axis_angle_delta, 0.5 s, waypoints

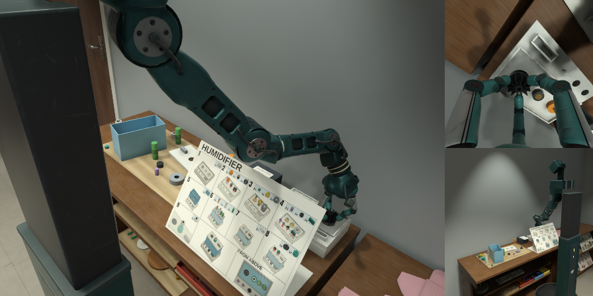R 540 -246 85, 0 0 -100, -17 99 0, 36, tips 0 -26 152, 22 12 152, -24 14 152. Base. Camera -245 -473 752, 64 56 -52, 68 -73 5

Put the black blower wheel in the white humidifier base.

position: 0.0 -0.1 -1.3; gripper: 2.1; thumb: 0.0 1.4 -0.6; index: -1.9 -0.8 -0.9; middle: 2.0 -1.1 -1.0
base: 0.0 0.0 0.0
